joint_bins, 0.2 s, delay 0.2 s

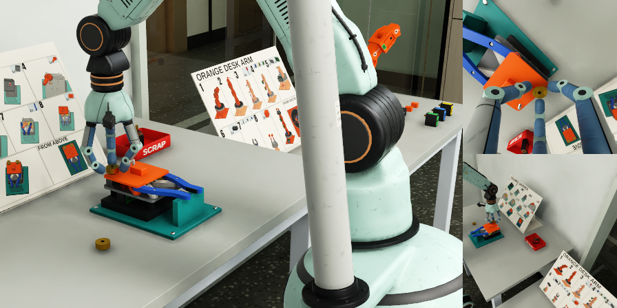R joints -6 19 107 -2 45 -6, 445 47 942, 0 -1 -100, 97 24 0, 31, tips 0 -24 146, 20 12 146, -20 12 147. Torso joints 252. Base. Camera -450 970 1443, 52 -78 -35, -83 -56 1

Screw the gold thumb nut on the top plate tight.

128 129 126 129 130 35 55 128 128 128 128 128 128 128 128 128 128 128 128 128
